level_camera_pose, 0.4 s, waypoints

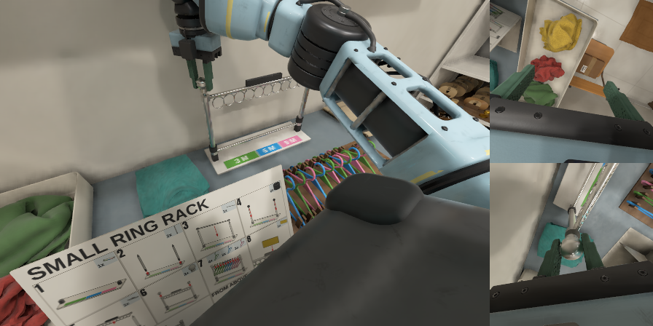R -116 230 513, 0 100 0, 93 0 -37, 31. L -467 77 -198, 0 100 0, -80 0 -61, 110. Base. Head -37 47. Camera 538, 0 73 68, 100 0 0
R471558378500600500593500463031 L383519201500600500420500439110 B500500500 E500500

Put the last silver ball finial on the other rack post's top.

R471559378500600500593500463001
